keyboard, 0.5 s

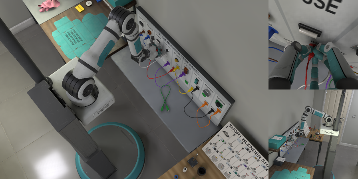R 53 1482 1052, 51 62 60, 26 55 -79, 12, tips 0 -12 143, 10 -3 141, 7 10 143, -5 17 145, -14 -10 145. Base. Camera 1692, -6 89 45, 100 7 0

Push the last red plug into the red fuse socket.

> z32 thumb 0 -14 3 index 19 -7 5 middle 9 11 4 ring -9 8 2 little -12 0 2
